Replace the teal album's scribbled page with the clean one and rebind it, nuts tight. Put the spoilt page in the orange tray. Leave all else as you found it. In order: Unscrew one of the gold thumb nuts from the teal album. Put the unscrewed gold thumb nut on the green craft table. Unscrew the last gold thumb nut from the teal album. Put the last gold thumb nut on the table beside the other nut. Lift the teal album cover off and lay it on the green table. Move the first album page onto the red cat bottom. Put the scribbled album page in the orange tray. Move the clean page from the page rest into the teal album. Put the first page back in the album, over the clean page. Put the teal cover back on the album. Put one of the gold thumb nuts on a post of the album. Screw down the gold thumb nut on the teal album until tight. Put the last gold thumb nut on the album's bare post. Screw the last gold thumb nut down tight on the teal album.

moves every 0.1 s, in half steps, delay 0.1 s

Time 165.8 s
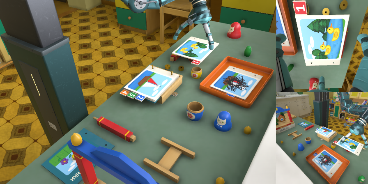C539 R558643515500600500462500593148t500397640i589552640m411551641e491589506

R497524501
R497532501
R499534502
R499532502
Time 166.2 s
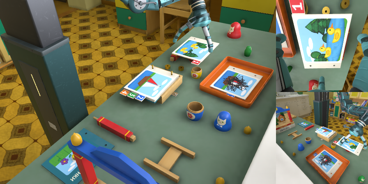C539 R558648515500600500462500593148t500397640i589552640m411551641e490589506

R499526502
R500520500
R500512500
R500508500
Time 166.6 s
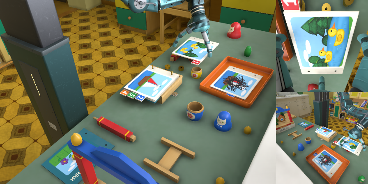C539 R558653515500600500462500592148t500397640i589552640m411551641e491589506

R500504500
hold
hold
Rt500507505i496497503m504498503
Rt500513509i491495507m509495507
